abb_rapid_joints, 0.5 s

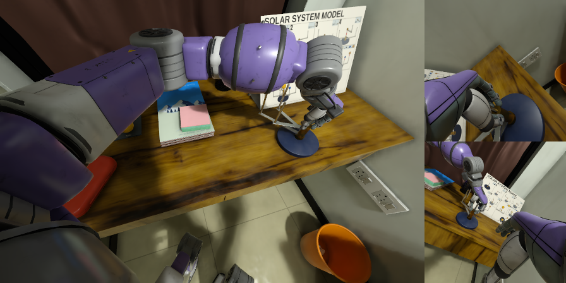R joints 129 111 -83 128 113 -50 -22, 400 -337 200, 21 15 -97, 79 56 26, 96, tips 15 -12 123, 21 106 124, 4 106 125, -13 107 122. L joints 117 19 -86 92 59 -62 33, 583 -69 84, 6 5 -100, -73 68 -1, 14, tips 16 -32 124, 24 -60 125, 7 -61 125, -10 -43 56. Torso joints 296. Base. Head 30 55. Camera 183 36 417, 50 29 -82, 50 -87 0
T_ROB_R: MoveAbsJ [129.0,110.6,-82.8,128.0,113.4,-50.3,-22.4], vmax, fine, tool0;
T_ROB_R: g_MoveTo 96.0;
T_ROB_R: Set_thumb [14.9,-12.0,123.1];
T_ROB_R: Set_index [21.1,105.6,124.2];
T_ROB_R: Set_middle [3.9,106.3,125.3];
T_ROB_R: Set_ring [-12.5,106.7,121.6];
T_ROB_L: MoveAbsJ [116.7,19.3,-85.6,91.9,59.0,-61.8,33.1], vmax, fine, tool0;
T_ROB_L: g_MoveTo 13.5;
T_ROB_L: Set_thumb [15.6,-31.7,123.9];
T_ROB_L: Set_index [23.7,-59.8,125.0];
T_ROB_L: Set_middle [6.6,-60.7,125.3];
T_ROB_L: Set_ring [-10.0,-42.8,55.8];
Set_torso [296.2];
Set_base [0.0,0.0,0.0];
Set_head [30.0,55.0];

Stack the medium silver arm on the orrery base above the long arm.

T_ROB_L: MoveAbsJ [116.8,19.4,-85.6,92.0,59.1,-61.9,33.1], vmax, fine, tool0;
T_ROB_L: g_MoveTo 15.9;
T_ROB_L: Set_thumb [15.7,-30.0,123.9];
T_ROB_L: Set_index [23.4,-61.1,125.1];
T_ROB_L: Set_middle [6.9,-62.4,125.6];
T_ROB_L: Set_ring [-10.0,-42.6,56.0];
